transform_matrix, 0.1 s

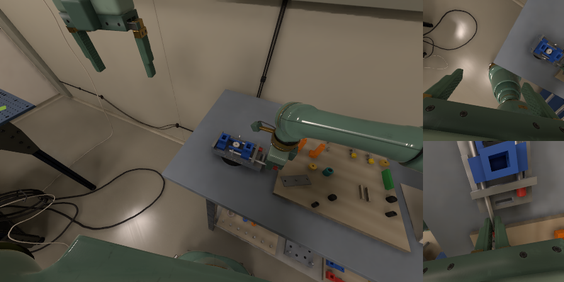R 454 -130 58, 0 0 -100, 96 -26 0, 7. L 444 259 358, 0 0 -100, 0 -100 0, 110. Base. Camera 161 15 514, 61 12 -78, 19 -98 0
right matrix: 0.263 0.965 -0.002 0.454 0.965 -0.263 -0.004 -0.130 -0.004 -0.001 -1.000 0.058; gripper: 0.007
left matrix: 1.000 -0.001 0.002 0.444 -0.001 -1.000 0.001 0.259 0.002 -0.001 -1.000 0.358; gripper: 0.110
base: 0.000 0.000 0.000

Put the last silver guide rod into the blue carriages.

right matrix: 0.264 0.964 0.000 0.458 0.964 -0.264 -0.001 -0.114 -0.001 0.000 -1.000 0.059; gripper: 0.000
left matrix: 1.000 0.000 0.002 0.444 0.000 -1.000 0.000 0.259 0.002 0.000 -1.000 0.358
